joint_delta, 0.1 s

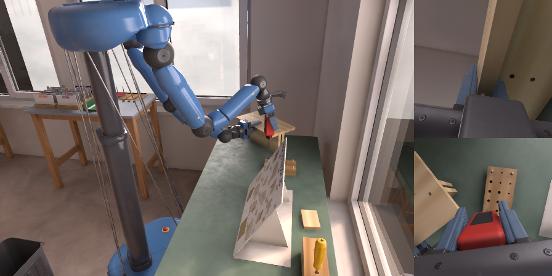R joints 0 19 104 -8 -104 -160, 590 -244 1026, 32 -14 -94, -38 -92 1, 46. L joints -39 22 42 -114 -50 35, 645 -39 933, 100 9 0, 0 0 -100, 19. Torso joints 765. Base. Camera -235 -1308 1648, 36 81 -46, 90 -43 -6

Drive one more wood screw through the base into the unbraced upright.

R502495489507512498490 L500502494489495509481 B500500500
